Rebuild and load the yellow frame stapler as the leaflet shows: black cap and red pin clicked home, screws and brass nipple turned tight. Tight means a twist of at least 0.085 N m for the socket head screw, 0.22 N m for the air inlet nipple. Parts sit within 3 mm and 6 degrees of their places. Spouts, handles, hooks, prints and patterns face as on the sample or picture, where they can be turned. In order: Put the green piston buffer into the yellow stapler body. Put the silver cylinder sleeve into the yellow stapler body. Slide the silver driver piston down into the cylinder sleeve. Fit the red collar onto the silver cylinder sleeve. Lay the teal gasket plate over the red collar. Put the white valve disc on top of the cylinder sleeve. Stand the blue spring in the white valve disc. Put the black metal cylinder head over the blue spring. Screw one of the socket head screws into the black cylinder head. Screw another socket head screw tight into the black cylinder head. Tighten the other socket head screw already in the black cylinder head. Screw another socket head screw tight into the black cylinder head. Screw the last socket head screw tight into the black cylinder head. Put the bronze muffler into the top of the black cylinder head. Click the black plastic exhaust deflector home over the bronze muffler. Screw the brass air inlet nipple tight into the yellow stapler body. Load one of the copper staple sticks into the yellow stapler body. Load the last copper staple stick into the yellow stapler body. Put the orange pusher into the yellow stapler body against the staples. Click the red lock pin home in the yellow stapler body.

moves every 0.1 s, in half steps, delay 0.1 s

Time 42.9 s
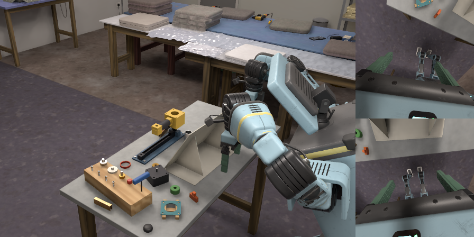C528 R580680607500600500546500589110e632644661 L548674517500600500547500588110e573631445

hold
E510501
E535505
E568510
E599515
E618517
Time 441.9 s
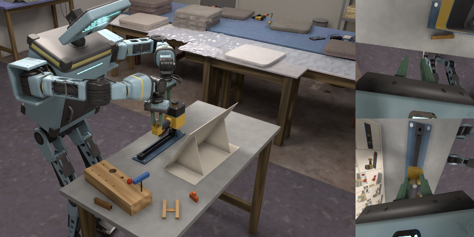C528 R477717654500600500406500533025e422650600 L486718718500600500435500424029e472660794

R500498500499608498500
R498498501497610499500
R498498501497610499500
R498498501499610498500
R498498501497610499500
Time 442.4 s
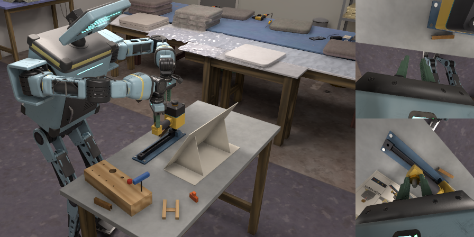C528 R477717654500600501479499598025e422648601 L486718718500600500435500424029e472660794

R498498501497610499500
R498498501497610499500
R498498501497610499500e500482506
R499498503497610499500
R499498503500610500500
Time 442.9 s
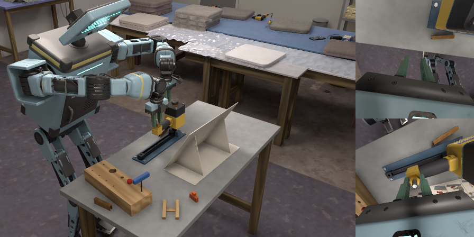C528 R477718653500600500573499568025e422646601 L486718718500600500435500424029e472660794

R499496503500610500500
R499496503500610500500
R499496503500610500500
R499496503500602500500
R501496502500564500500
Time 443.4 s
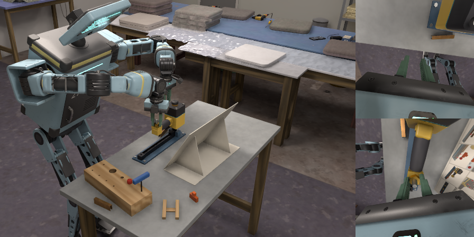C528 R477718653500600500596500472025e422642602 L486718718500600500435500424029e472660794

hold
hold
hold
R501496502500454500510
R501496502500408500507
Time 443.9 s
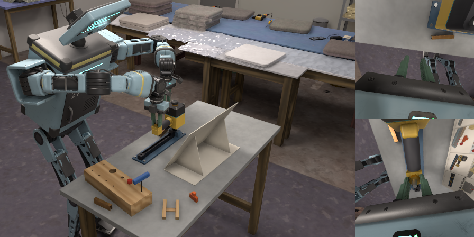C528 R477718653500600500591500458025e422642603 L486718718500600500435500424029e472660794

R500498500500390500500
R499502498500390500500e498506494
R499502498500390500500
R499500498498390501500
R500502500498390501500
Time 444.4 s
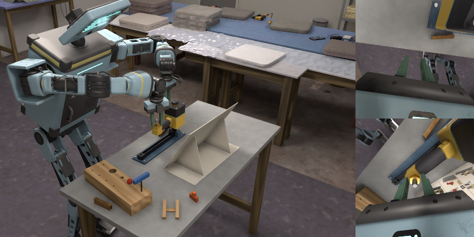C528 R477717654500600500583500556032e422644602 L486718718500600500435500424029e472660794

R502500499500390500500
R500500500501392502500
R499500498500390500500
R500500500500390500500
R500500500500390500500
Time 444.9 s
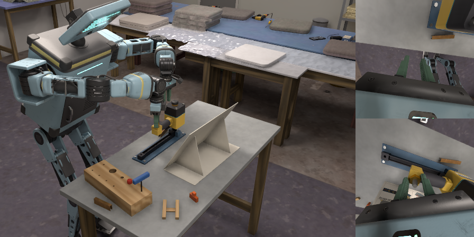C528 R477717653501600500495500600032e422647601 L486718718500600500435500424029e472660794

R500500500498390501500
R500500500498390501500
R500500500501392502500
R500500500501390502500
R500500500500390500500
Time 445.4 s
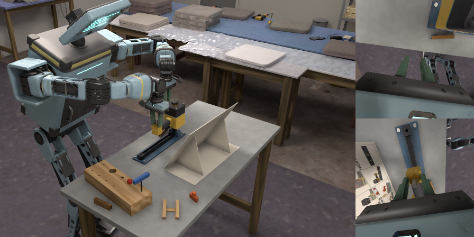C528 R477717653500600500412500547032e422650600 L486718718500600500435500424029e472660794

R500500500500390500500e500498500
R500500500501390502500
R500500500500390500500
R500500500500390500500
R500498500498392501500
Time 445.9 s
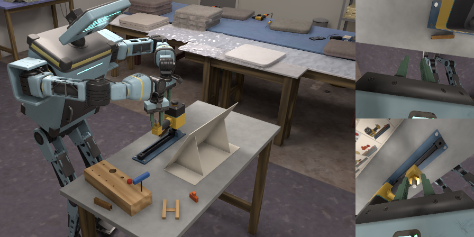C528 R477717653501600500415501448032e422651600 L486718718500600500435500424029e472660794

R500500500498392501500
R500502500501390502500
R500502500501390502500
R500500500500390500500
R500498500500390500500
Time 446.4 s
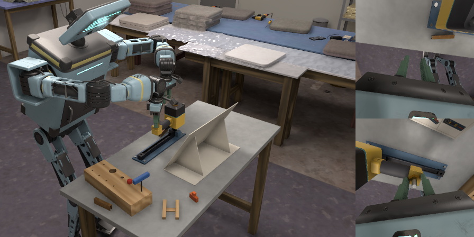C528 R477717653500600500501500400032e422652600 L486718718500600500435500424029e472660794

R500500500498398501500
R500500500498436501500
hold
R500500500500496500500
hold
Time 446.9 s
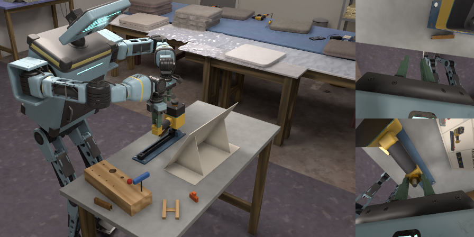C528 R477717653500600500557499418032e422653600 L486718718500600500435500424029e472660794

hold
R500500500500546500468
R500500500500592500500e500492500
R500500500500610500500
R500500500499610498500
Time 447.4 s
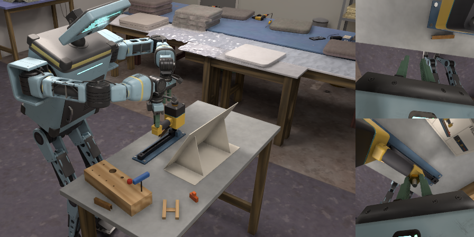C528 R477717654500600500517500401024e422652600 L486718718500600500435500424029e472660794

R502500499499610498500
R502500499501610497500
R501500497501610497500
R501500497499610498500
R501500497499610498500e497490499
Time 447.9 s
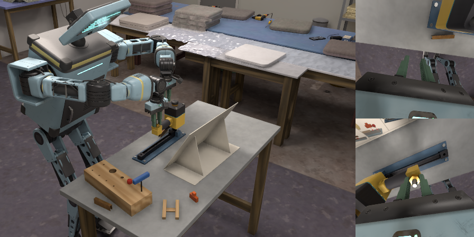C528 R477717654500600500424500435024e422652600 L486718718500600500435500424029e472660794

R501500497501610497500
R499498498499610498500
R499498498499610498500
R499498498499610498500
R499498498499610498500
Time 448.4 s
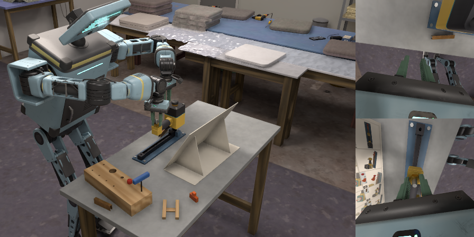C528 R477717654500600501405500532024e422650600 L486718718500600500435500424029e472660794

R499498498497610499500e498486501
R499498498497610499500
R499498498497610499500
R497498499497610499500
R497498499497610499500
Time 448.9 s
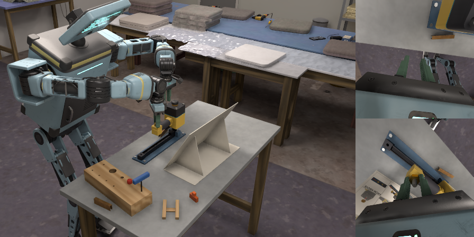C528 R477717654500600501479499598024e422648601 L486718718500600500435500424029e472660794

R497498499497610499500
R497498499498610501500
R497498499498610501500e500482506
R498498501500610500500
R498498501500610500500
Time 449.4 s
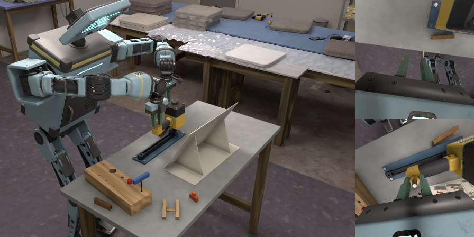C528 R477718653501600500573499568024e422646601 L486718718500600500435500424029e472660794

R498496501500610500500
R498496501500610500500
R498496501500610500500
R501496502500602500500
R501496502500564500500
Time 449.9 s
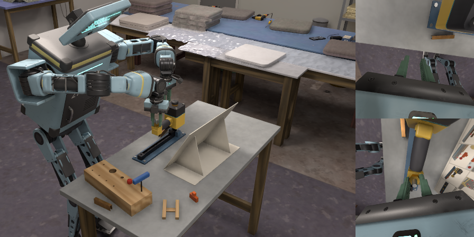C528 R477718653500600500596500472024e422643602 L486718718500600500435500424029e472660794

hold
hold
hold
R500496500500454500510
R500496500500408500508
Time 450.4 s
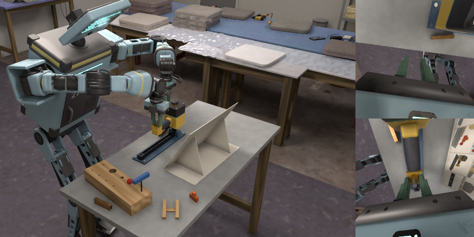C528 R477718653500600500591500458025e422642603 L486718718500600500435500424029e472660794

R499500498500392500500
R500502500500390500500
R500502500500390500500
R499500498498390501500
R500500500498390501500e500504500
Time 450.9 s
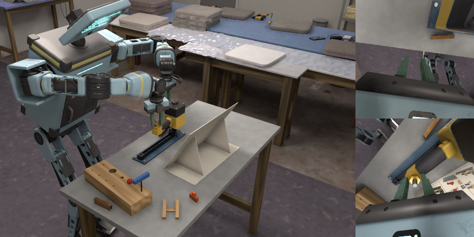C528 R477717653501600500583500556032e422645601 L486718718500600500435500424029e472660794

R500500500501392502500
R500502500501392502500
R499502498500390500500
R500500500500390500500
R500500500500390500500
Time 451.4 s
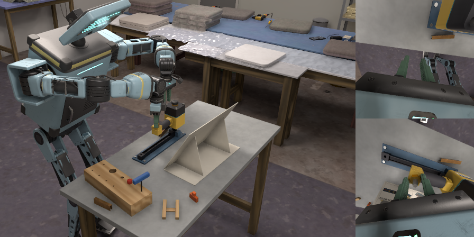C528 R477717653500600500495500600032e422647601 L486718718500600500435500424029e472660794

R500500500500390500500
R500500500500390500500
R500500500500390500500
R500500500498390501500
R500500500498390501500
